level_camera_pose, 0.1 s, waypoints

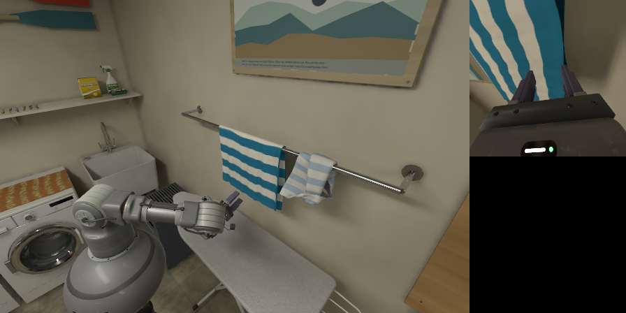R -8 691 867, 69 -34 64, 24 94 23, 52. Camera 1831, -2 46 89, 100 3 0
R498673467569466564524594523052

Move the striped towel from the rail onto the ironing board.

R499680468563450559537586535049
